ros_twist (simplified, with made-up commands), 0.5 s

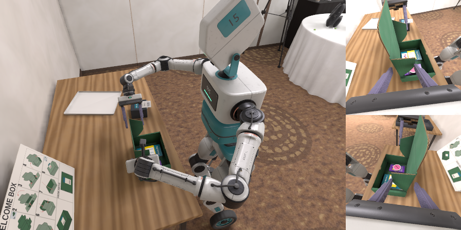R 522 -90 174, -3 70 -71, 100 5 0, 76. L 510 156 174, 4 -70 -71, -100 -5 0, 75. Base. Camera 496 769 953, -17 -74 -65, -98 22 0

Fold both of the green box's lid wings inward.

right_twist: {linear: {x: 0.002, y: 0.007, z: 0.000}, angular: {x: 0.01, y: 0.00, z: 0.00}}
right_gripper: {position: 0.062}
left_twist: {linear: {x: 0.003, y: -0.005, z: 0.000}, angular: {x: 0.00, y: 0.00, z: 0.00}}
left_gripper: {position: 0.062}
cmd_vel: {linear: {x: 0.000, y: 0.000}, angular: {z: 0.000}}
